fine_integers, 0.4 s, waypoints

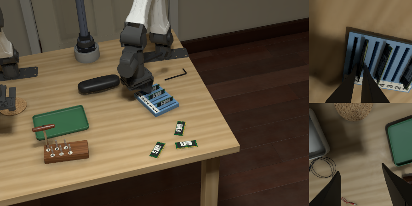R 399 -295 121, -7 0 -100, -1 100 1, 75. L 304 203 30, 0 0 -100, 91 42 0, 14. Camera 1752 36 1183, -76 10 -64, 16 99 -4
39913,-29470,12076,182,-30690,-75,7500,30387,20329,3015,-16980,-26411,40,1366

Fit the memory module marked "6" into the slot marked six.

39912,-29459,12074,187,-30689,-75,7500,30387,20329,3015,-16971,-26279,9,0
